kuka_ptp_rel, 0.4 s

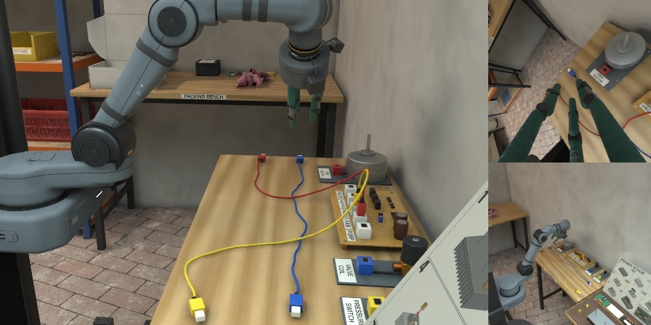R joints -12 12 26 67 4 104 63, 614 212 147, 2 60 -80, 99 -12 -6, 39. Torso joints 594. Base. Camera 567 -848 406, -7 94 -34, 100 8 1

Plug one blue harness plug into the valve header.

PTP_REL {A1 -4.53, A2 6.34, A3 3.85, A4 12.59, A5 16.20, A6 -11.38, A7 4.04}
